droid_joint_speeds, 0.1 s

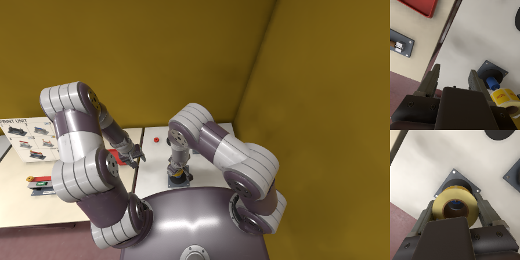R joints -47 29 39 105 1 -9 -2, 310 76 146, 18 19 -96, 73 -68 0, 79. L joints 17 29 25 118 1 8 0, 350 277 181, 0 0 -100, 29 -96 0, 62. Torso joints 891. Base. Camera 15 -4 907, 58 -5 -82, -8 -100 0

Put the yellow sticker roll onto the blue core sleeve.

[-0.03, 0.15, 0.05, -0.09, 0.15, -0.10, -0.03, 0.22, 0.00, 0.00, 0.00, 0.00, 0.00, 0.00, 0.00, 0.34, 0.000, 0.000, 0.000, 0.00]
